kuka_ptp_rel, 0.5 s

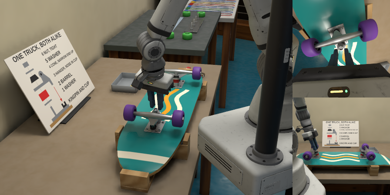R joints -58 18 135 -28 33 -45, 299 271 967, 20 -16 -97, 79 61 6, 18. Torso joints 553. Base. Camera -651 718 1489, 83 -36 -43, -41 -91 -3

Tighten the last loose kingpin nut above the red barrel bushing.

PTP_REL {A1 -0.11, A2 0.80, A3 -1.28, A4 0.65, A5 0.63, A6 -52.16}
